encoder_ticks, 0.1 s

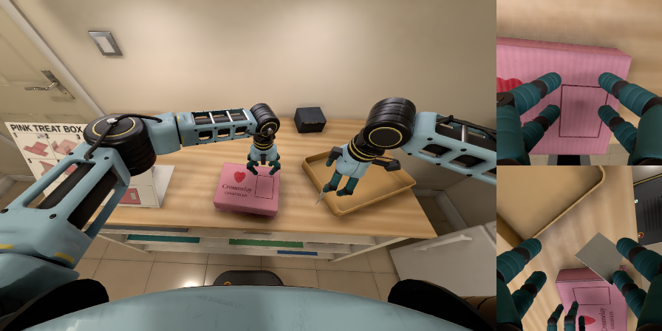R joints 88 73 -88 132 83 -87 -103, 386 -249 193, 12 -1 -99, -95 30 -12, 69, tips 19 -43 131, 19 42 131, -19 42 131, -19 -42 131. L joints 82 5 -97 74 -95 76 -24, 482 -57 101, 3 -7 -100, -6 -100 7, 33, tips 19 25 131, 19 -24 131, -19 -28 132, -19 28 132. Torso joints 786. Base. Head 0 54. Camera 126 -3 616, 58 0 -81, 0 -100 0
3050,2880,1043,3553,2994,1053,877,69,19,-43,131,19,42,131,-19,42,131,-19,-42,131,2984,2105,946,2886,961,2913,1779,33,19,25,131,19,-24,131,-19,-28,132,-19,28,132,786,0,0,2048,2049,2667

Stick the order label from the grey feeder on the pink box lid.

3052,2825,1039,3553,2964,1054,1059,69,19,-42,131,19,43,131,-19,43,131,-19,-43,131,2964,2174,1015,2867,1067,2934,1785,35,19,26,131,19,-25,131,-19,-27,131,-19,26,131,787,0,0,2048,2049,2667
